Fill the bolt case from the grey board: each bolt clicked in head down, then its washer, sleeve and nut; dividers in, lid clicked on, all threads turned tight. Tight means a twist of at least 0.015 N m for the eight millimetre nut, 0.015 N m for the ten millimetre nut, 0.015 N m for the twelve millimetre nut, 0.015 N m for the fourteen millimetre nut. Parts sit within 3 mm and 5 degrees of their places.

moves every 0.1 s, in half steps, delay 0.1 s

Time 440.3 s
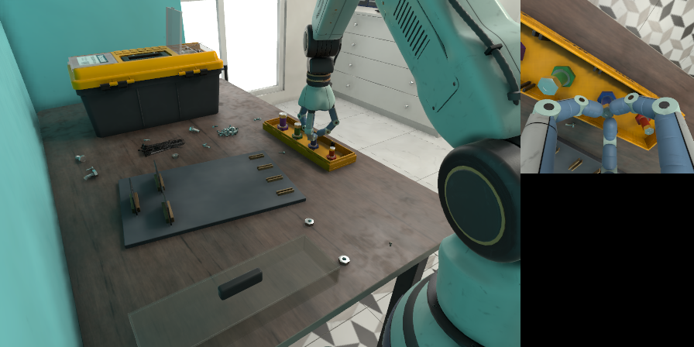C532 R536602462501600502556501417014t500485632i514504632m489511632e541491389

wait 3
Rt500503498i495499497m504494496
Rt500501499i499500499m501498499
Rt500499500i501501500m499501500
Rt500496500i503502500m497502500
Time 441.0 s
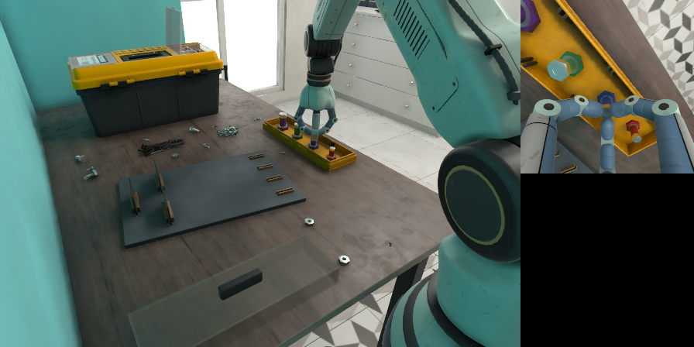C532 R536602462500600501578500437013t500485631i513506631m487508632e541491389

hold
Rt500498500
R500496500t500499501i502501501
R500480500i502502501
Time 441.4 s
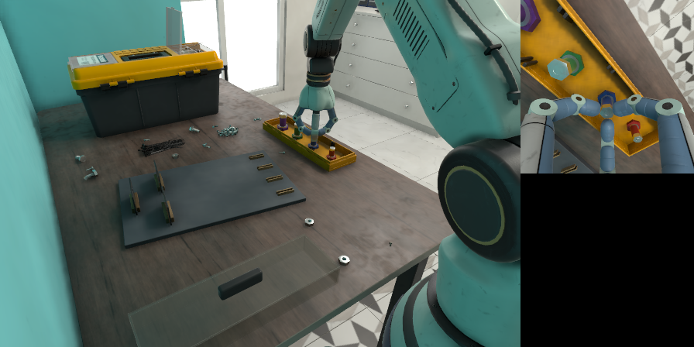C532 R536602462500600501578500437020t500482632i515508631m484510632e541491389

R500466500t500499501m499500501
R501458501
R501462501497500500500
R500478500
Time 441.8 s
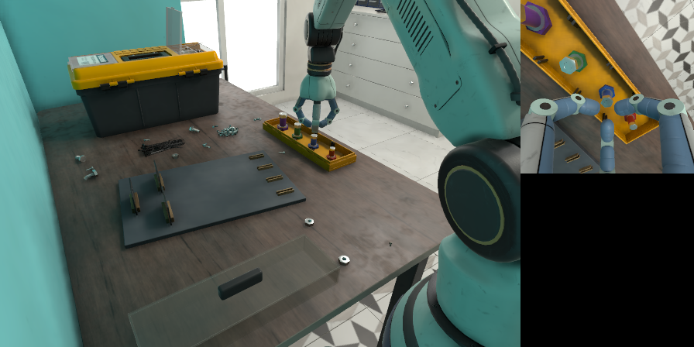C532 R536594462500600501578500437022t500481632i516509632m483510633e542488387

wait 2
R500500500
Rt500497503i503502504m497502503
Rt500482512i516509513m485509512
Rt500460516i535520516m465520516
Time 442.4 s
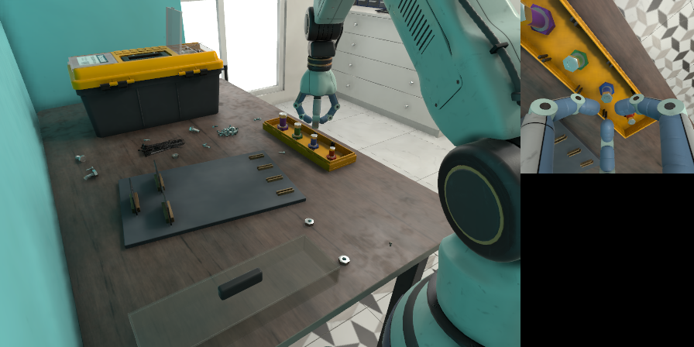C532 R536593462500600500578500437023t500480633i517510633m483510633e542488386

Rt500449511i543525511m457525511
Rt500457503i537521503m463521503
Rt500474497i525514497m475514497
Ri512507497
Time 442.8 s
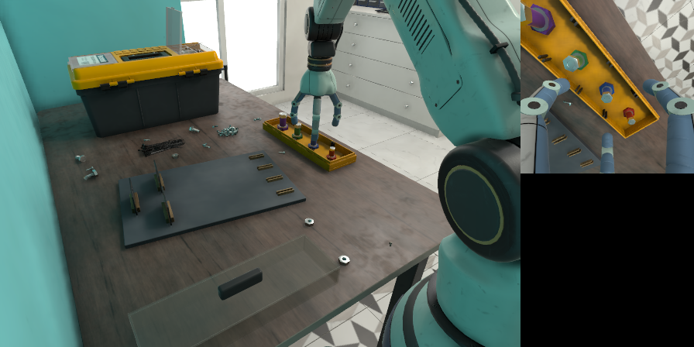C532 R536593462500600500578500437121t500430649i559534649m441534649e542488386

Rt500496499
hold
Rt500505501i495497500m505497500
R494496497500498500500t500514500i489494500m511494500
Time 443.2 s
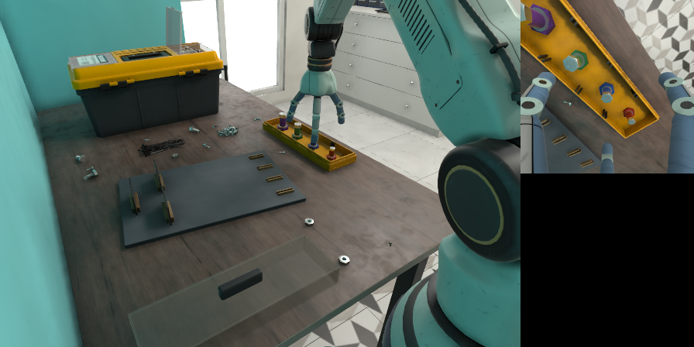C532 R536593462500600500578500437142t500419647i569540647m430540647e542488386

R490490493500496500500t500512500
R489488489500496500500t500509499i490494500m510495500
R487488487500494500500t500505500i490494500m510494500
R480492483500492500500t500505500i490494500m510494500
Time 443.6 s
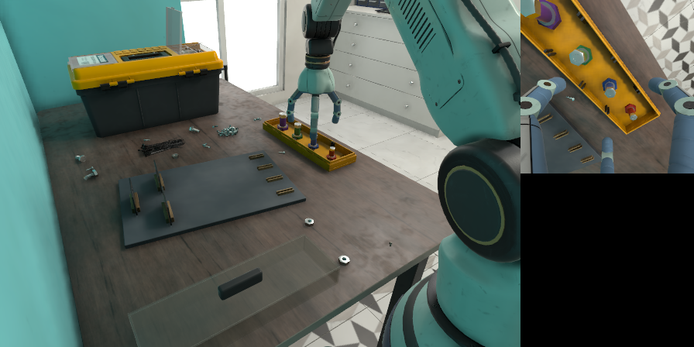C532 R534591460500600500579500439118t500432647i558533647m442534647e541486385

R473494476500490500500t500505500i490494500m510494500
R470494473500490500500t500507500i490494500m510494500
R469494472499488501500t500508500i490494500m510494500
R466496472499488501500t500508500i490494500m510494500
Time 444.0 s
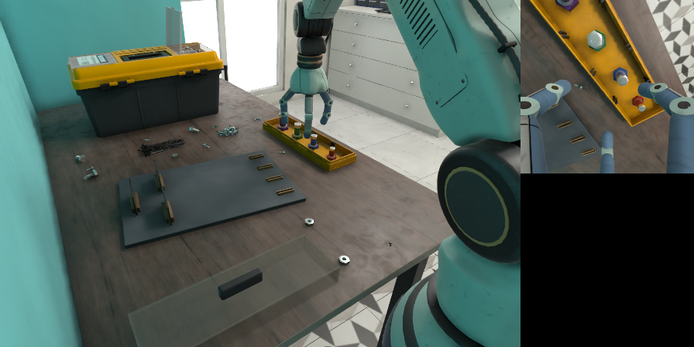C532 R527590454500600500585500447091t500441647i544525647m456525647e538483380

R463498469500488500500t500509500i490494500m510494500
R463500466500486500500t500509500i489494500m510494500
R462500465500486500500t500509500i489494500m511494500
R460498466500486500500t500511500i489494500m511494500
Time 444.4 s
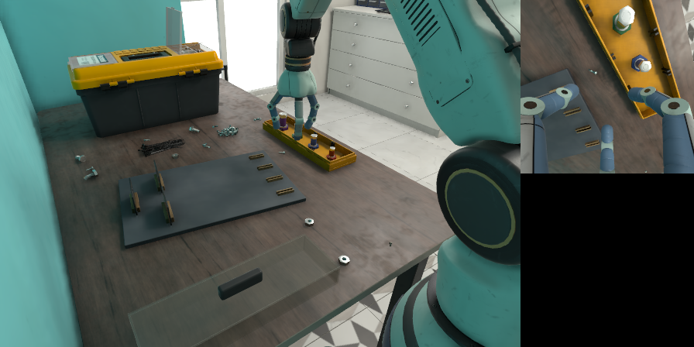C532 R520589448500600500589500454069t500451647i533519647m466520647e536481377

R462498468500486500500t500512500i489494500m511494500
R463500466499486501500t500512500i489494500m511494500
R463500466499488501500t500513500i495497500m505497500
R462500468500488500500t500513500i495497500m505497500
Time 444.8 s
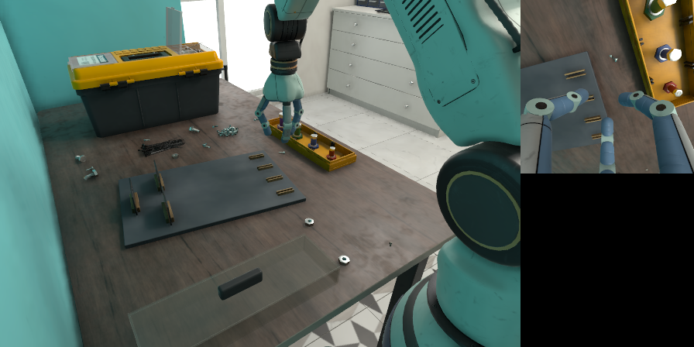C532 R512589441500600500593500464040t500465647i521512647m478513647e533478372

R462500468500486500500t500513500m503498500
R462500465500486500500t500503498i494496498m506496498
R462500465500486500500t500505500i499499500m502499500
R462500468499486501500t500503500
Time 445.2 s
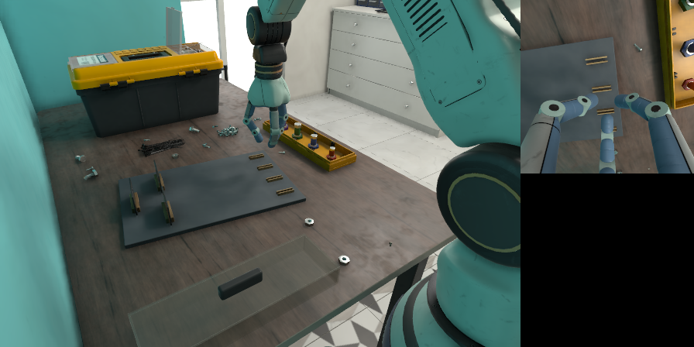C532 R503589434500600501596500473025t500477646i516509646m483510646e530477368

R462500468499486501500
R463500466500488500500
R462500465500488500500
R462500468500486500500
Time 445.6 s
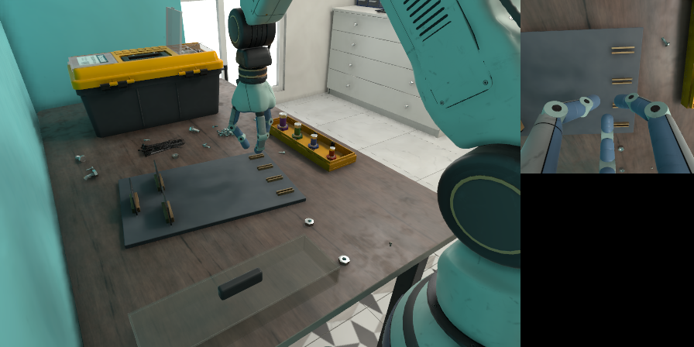C532 R494589425500600500599500484024t500480647i517510647m483510647e526475363

R462500468500486500500
R463500466499486501500
R462500465499486501500
R462500468500488500500
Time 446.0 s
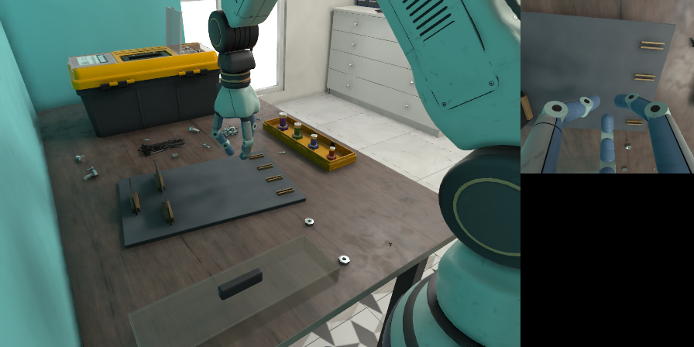C532 R486589419500600500600500494024t500480647i517510647m483510647e524475361

R462500468499488499500
R463500466499486499500
R463500466500486500500
R460500466500486503500
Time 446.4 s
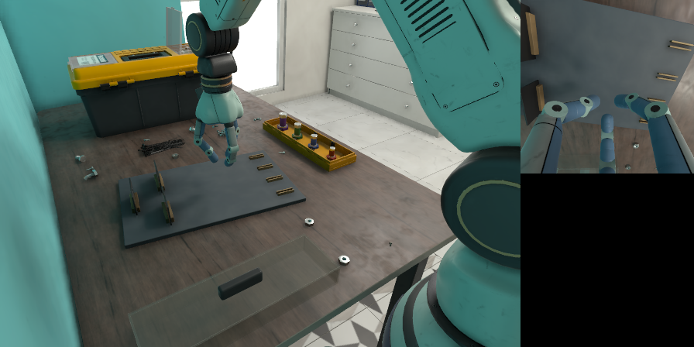C532 R477589411501600500600499505024t500480647i517510647m483510647e521475357

R462500468499486501500
R462500468500486500500
R460500466500488500500
R463500466499488501500
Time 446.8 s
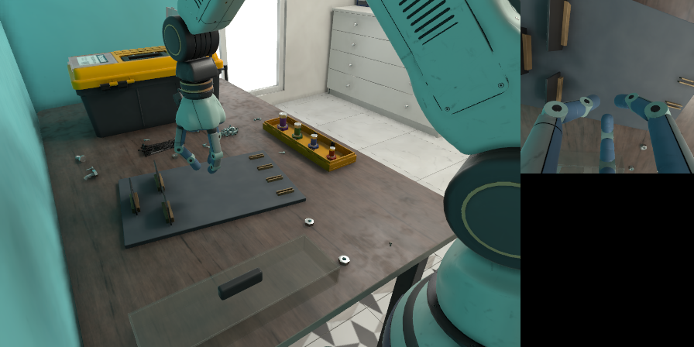C532 R468589404501600500599499515024t500480647i517510647m483510647e518475354

R464500468499486501500
R464502471500488500500
R466502472500488500500
R469502472500488500500
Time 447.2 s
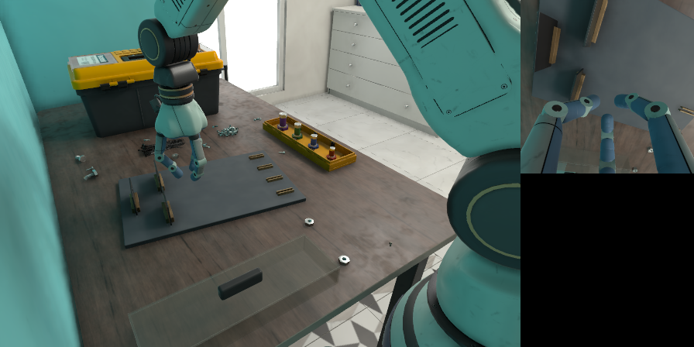C532 R461589398500600500597500523024t500480647i517510647m483510647e516476353

R471502475500490500500
R474502478499492501500
R477504480499492501500
R479504482500492500500
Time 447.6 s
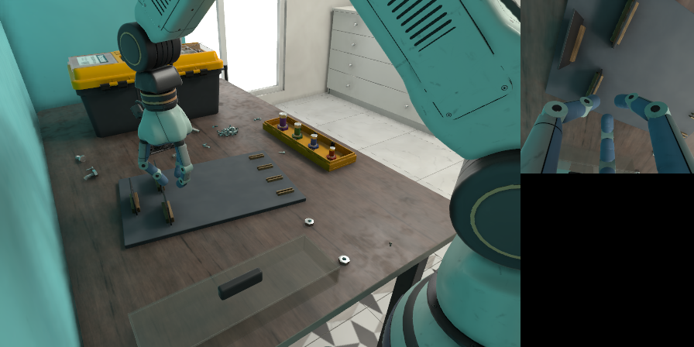C532 R455590392500600500595500531024t500480647i517510647m483510647e513477351

R481504485500494500500
R487506487500496500500
R491508492500496500500
R494508494500496500500
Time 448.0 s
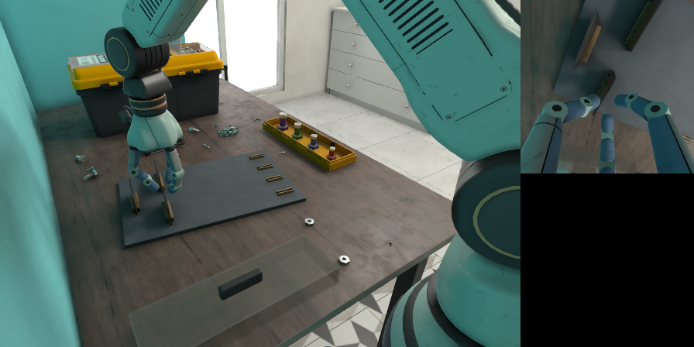C532 R451591389501600500594499535024t500480647i517510647m483510647e511479350

R494506494
hold
hold
hold
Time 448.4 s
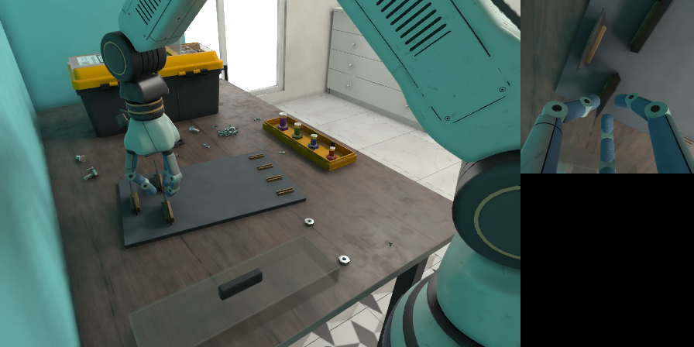C532 R450592388501600500593499536024t500480647i517510647m483510647e510479350

R500516500499498501500
R500530500
R500532500
R500526500
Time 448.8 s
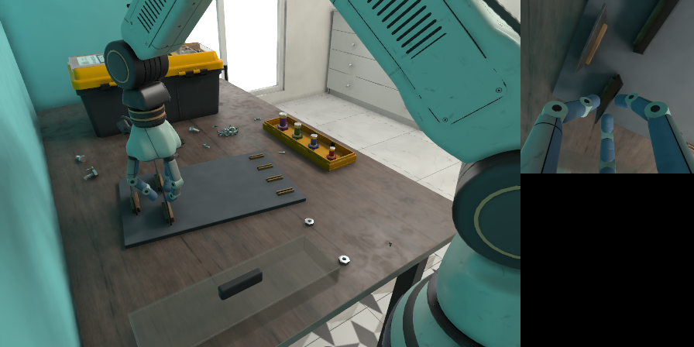C532 R450597388500600499593500537024t500480647i517510647m483510647e508481351

R500514500
hold
R500500500
hold
hold
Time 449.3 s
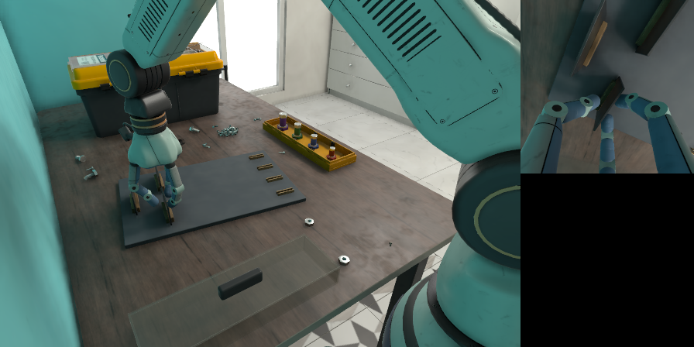C532 R450599388500600499593500537024t500480647i517510647m483510647e507482352

hold
R500500503
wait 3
Rt500506500i496498500m504498500
hold
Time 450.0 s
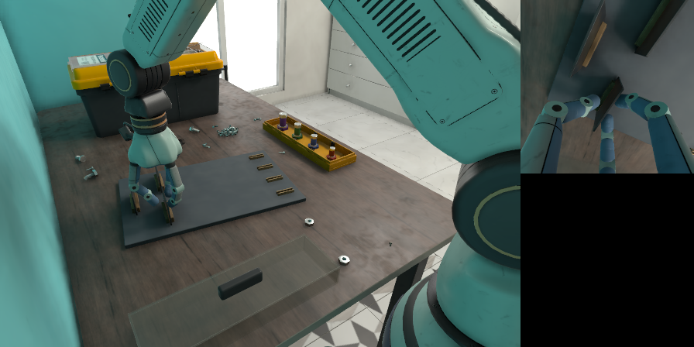C532 R450599389500600499593500537022t500481647i517510647m483510647e507482352

Rt500507499i496498500m504497500
Rt500508498i497498500m503498500
Rt500509498
Rt500509497
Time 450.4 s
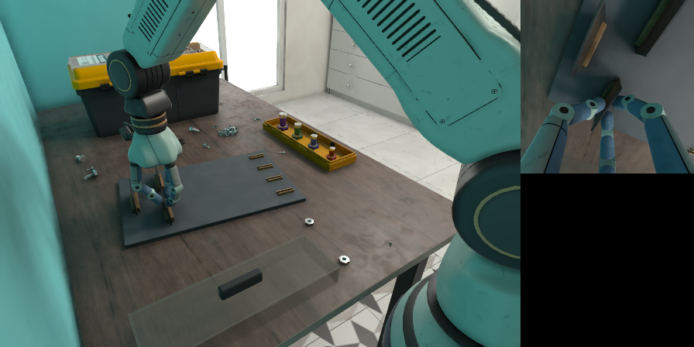C532 R450599389500600499593500537011t500490646i513507647m487507647e507482352

Rt500509497i498499499m502499499
Rt500509496i497497498m502497498
Rt500509496i497495497m503495497
Rt500510495i496493497m503493497
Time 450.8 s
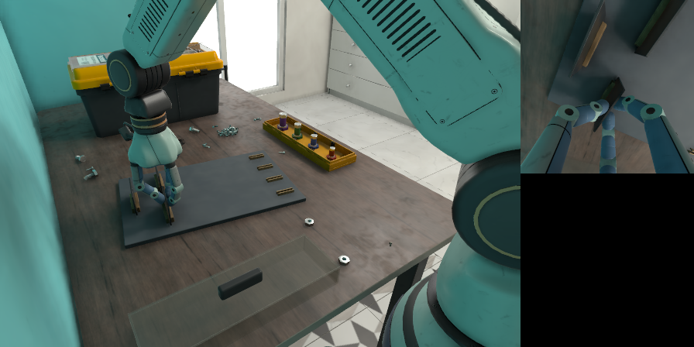C532 R450599389500600499593500537008t500494645i512509647m488509647e507482352

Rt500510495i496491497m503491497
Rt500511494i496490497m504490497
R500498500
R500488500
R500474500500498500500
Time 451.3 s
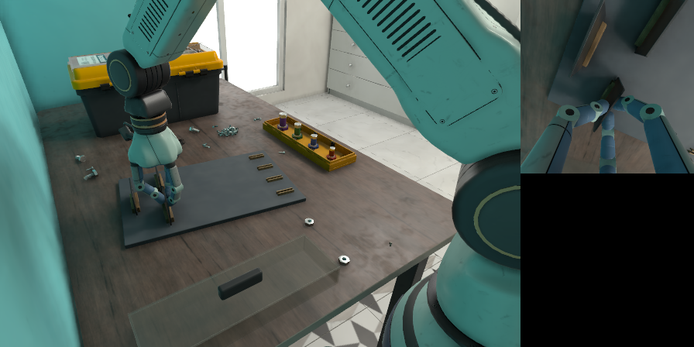C532 R450598389500600499593500537007t500494645i512508647m488508647e508482352

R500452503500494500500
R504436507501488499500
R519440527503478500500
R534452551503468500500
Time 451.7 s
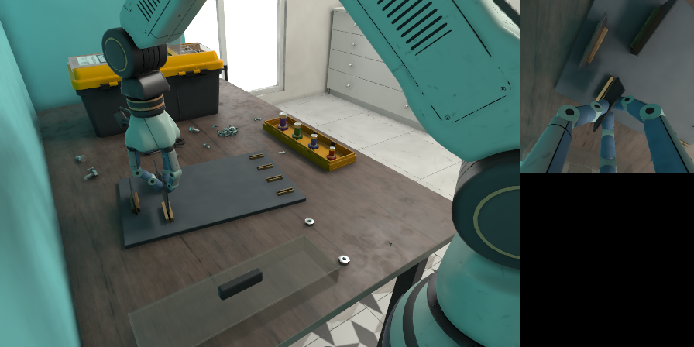C532 R451587390500600500590500543007t500494645i512508647m488508647e513477350

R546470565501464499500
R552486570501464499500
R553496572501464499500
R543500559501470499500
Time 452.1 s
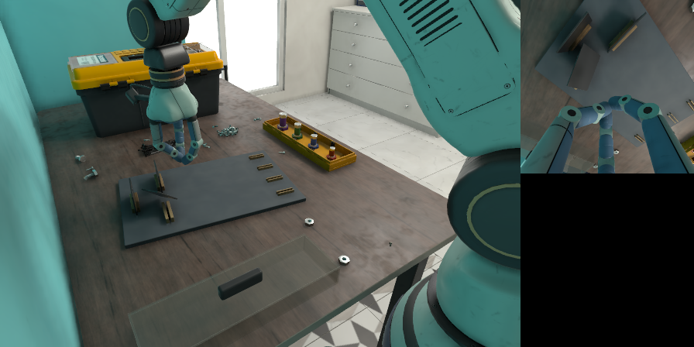C532 R462582404500600502576499566001t500498644i511504646m489504646e518475354

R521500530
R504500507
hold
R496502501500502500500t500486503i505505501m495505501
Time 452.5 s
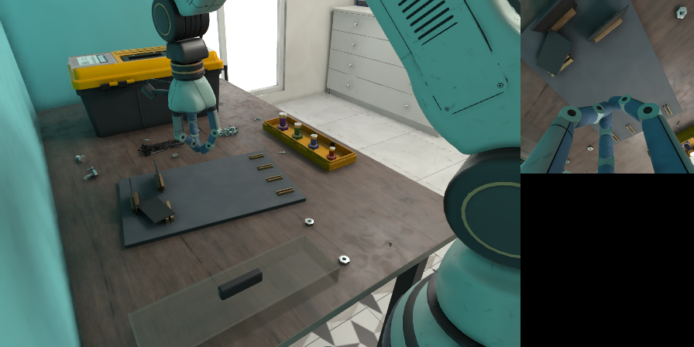C532 R466582410500600502569498573001t500498644i511504646m489504646e519475355

R482506504500508500500t500482503i506506500m494506500
R465510507500516500500
R444514512499524501500i504503500m496503500
R432520515499530501500
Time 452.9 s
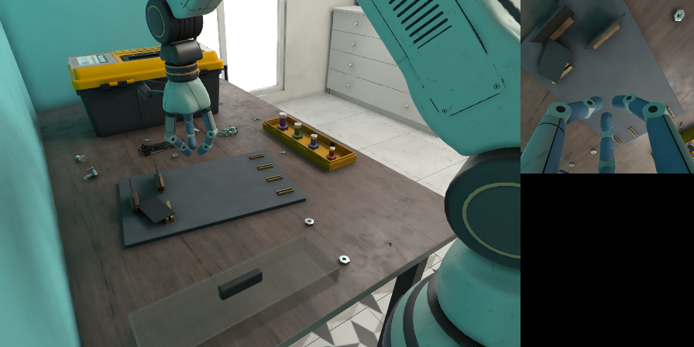C532 R462583411500600502573498568019t500483646i515509646m485509646e516478357

R425524516499532501500t500499500
R429524515499532501500
R439524513500528500500
R453522510500522500500
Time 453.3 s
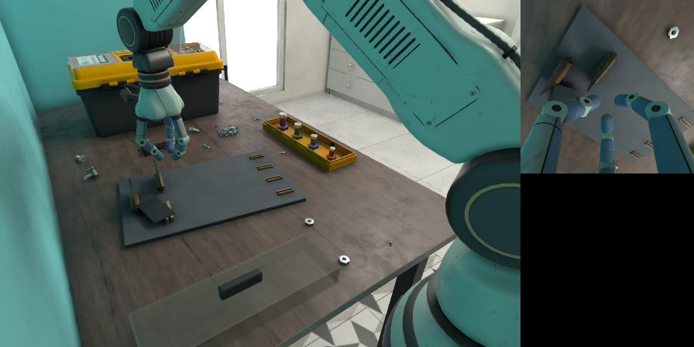C532 R445588415501600500588499547024t500480647i517510646m483510646e504492363

R470520507500516503500
R484516504500510503500
R493508501
R497502500500502500500
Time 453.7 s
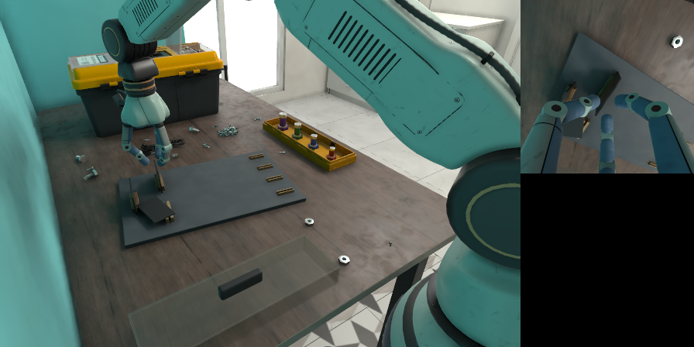C532 R439592416500600500593500538024t500480647i517510646m482510646e501497365

hold
hold
R501516501
R503530500
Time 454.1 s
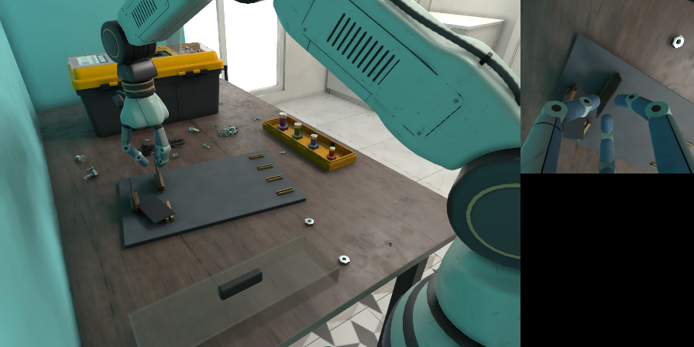C532 R439592416500600500593500537024t500480647i517510646m482510646e501497365

R501532499
R500526500
R500514500
hold
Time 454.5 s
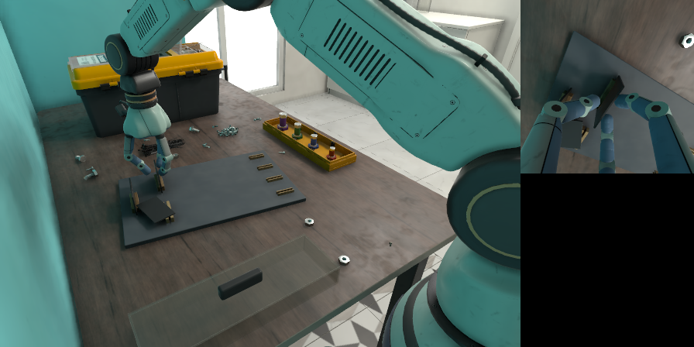C532 R439599416500600500593500537024t500480647i517510646m482510646e500500366

hold
R500500500t500504501i496498500m504498500
Rt500506500
Rt500507500
Rt500508498i497498500m504498500
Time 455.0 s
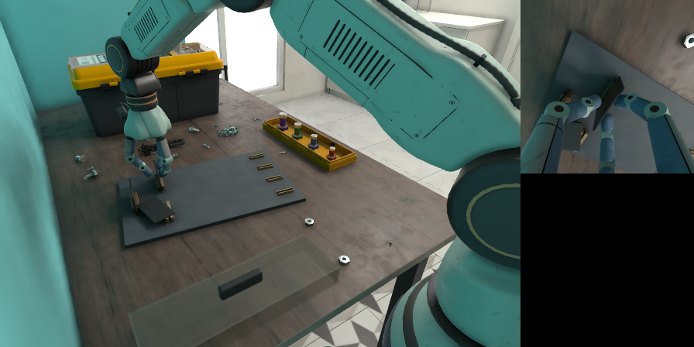C532 R440599416500600500593500537017t500484647i515508646m485508646e500499366

Rt500509497
Rt500509497i498499500m502499500
Rt500509497
Ri497498500m502498500
